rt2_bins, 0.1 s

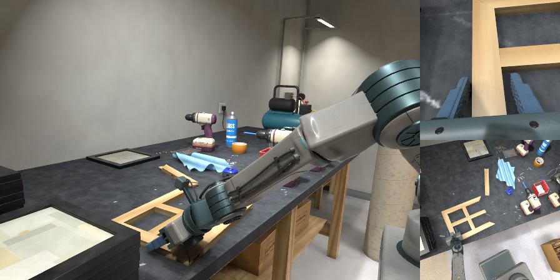R 633 283 18, 77 0 -64, 0 -100 0, 52. Base. Camera 201 787 402, 50 -84 -20, -85 -52 3

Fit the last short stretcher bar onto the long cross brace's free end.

0 130 123 139 128 128 126 135 128 128 128
